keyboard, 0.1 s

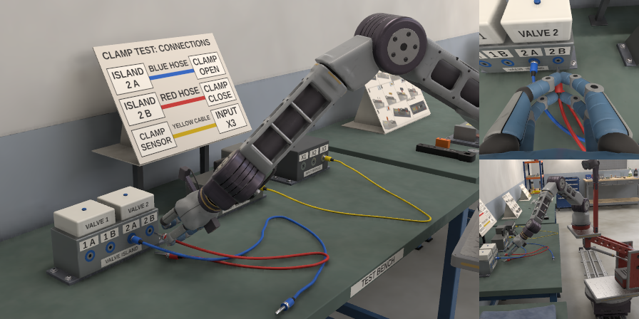R -140 550 1209, -56 67 48, 65 1 76, 0, tips 18 -2 146, 18 6 148, -18 8 146, -18 -10 146. Base. Camera 620, 0 31 95, 100 -1 0

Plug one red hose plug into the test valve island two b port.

> a4 w3
